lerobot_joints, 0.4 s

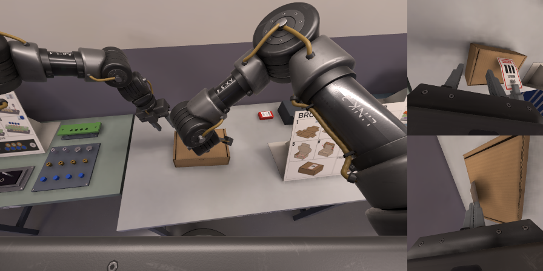R joints 100 -13 -123 109 -74 -37 122, 509 11 160, 64 3 -77, -77 -4 -64, 0. L joints 97 28 -117 96 -49 10 -19, 551 153 153, 1 -31 -95, 5 -95 31, 52. Torso joints 852. Base. Head 0 54. Camera 123 1 687, 58 0 -81, 0 -100 0
{"right_j1.pos": 99.7, "right_j2.pos": -13.0, "right_j3.pos": -123.1, "right_j4.pos": 108.8, "right_j5.pos": -73.8, "right_j6.pos": -36.9, "right_j7.pos": 122.5, "right_grip.pos": 0, "left_j1.pos": 97.1, "left_j2.pos": 28.4, "left_j3.pos": -116.6, "left_j4.pos": 95.5, "left_j5.pos": -49.2, "left_j6.pos": 10.2, "left_j7.pos": -18.5, "left_grip.pos": 47, "t1.pos": 851.7, "forward.pos": 0.0, "left.pos": 0.0, "turn_left.pos": 0.0, "pan.pos": 0.0, "tilt.pos": 54.5}

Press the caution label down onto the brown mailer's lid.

{"right_j1.pos": 94.2, "right_j2.pos": -15.9, "right_j3.pos": -126.7, "right_j4.pos": 108.3, "right_j5.pos": -75.7, "right_j6.pos": -41.4, "right_j7.pos": 127.5, "right_grip.pos": 0, "left_j1.pos": 93.6, "left_j2.pos": 19.8, "left_j3.pos": -114.7, "left_j4.pos": 90.4, "left_j5.pos": -49.1, "left_j6.pos": 8.3, "left_j7.pos": -14.8, "left_grip.pos": 0, "t1.pos": 851.7, "forward.pos": 0.1, "left.pos": 0.0, "turn_left.pos": 0.0, "pan.pos": 0.0, "tilt.pos": 54.4}
